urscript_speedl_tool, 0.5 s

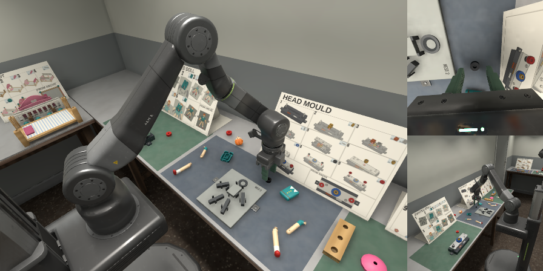R 179 644 577, 0 100 0, 73 0 69, 44. Base. Camera 687, -7 60 79, 99 11 0

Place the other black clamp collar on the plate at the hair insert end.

speedl(in_tool([-0.002, -0.002, 0.051, -0.01, 0.00, 0.00]), a=5)
rq_move(154)
set_base([0.000, 0.000, 0.000])
